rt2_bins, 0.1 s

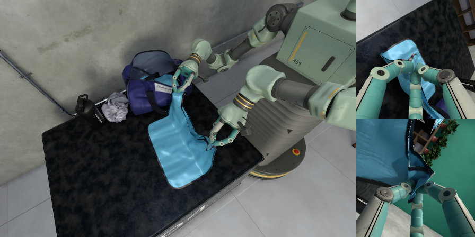R 542 -258 278, 85 47 -26, 23 12 97, 1, tips 0 -9 149, 5 6 147, -6 6 147. L 566 21 287, 66 5 -75, 75 -2 66, 0, tips 0 5 147, 11 -6 147, -6 -3 147. Camera 766 204 834, -22 -50 -83, -85 52 -9

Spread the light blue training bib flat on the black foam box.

0 142 128 141 129 127 127 255 128 128 128 128 128 128 128 128 128 140 128 141 125 124 127 218 128 128 128 128 128 128 128 128 128
